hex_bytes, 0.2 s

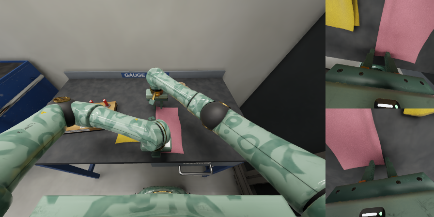R -29 500 405, 0 100 0, -100 0 0, 30. L -24 500 157, 0 99 11, 100 0 0, 30. Base. Head 0 52. Camera 1344, 0 79 62, 100 0 0

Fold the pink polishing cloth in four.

8107D86C480180181CBAB83E7E66D48187FC81EBA8800800800800800
